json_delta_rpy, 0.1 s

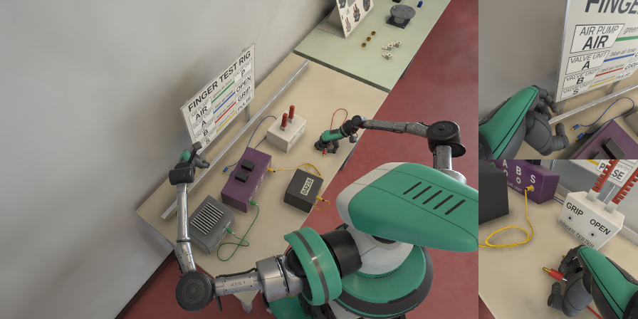R 539 -202 -4, -21 17 -96, 62 78 0, 11, tips 18 28 106, 18 66 108, 6 43 74, -10 40 66, -22 39 59. L 552 370 250, 17 -61 -77, -90 -42 13, 12, tips 17 -28 106, 17 -66 108, 7 -44 74, -10 -40 66, -21 -39 60. Base. Camera -65 409 1185, 51 -15 -85, -35 -94 -5

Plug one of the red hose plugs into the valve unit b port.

{}
